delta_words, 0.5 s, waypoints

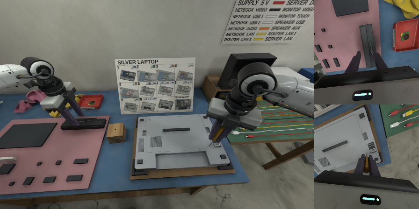R 224 402 224, 1 100 0, 90 -1 -43, 17. L -377 434 339, 0 100 0, -6 0 100, 46. Base. Head 0 45. Camera 1336, 0 71 71, 100 0 0

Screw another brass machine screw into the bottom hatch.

R down 5 near 2 cw 68 close 17 L right 0 tipaway 0 B500500500
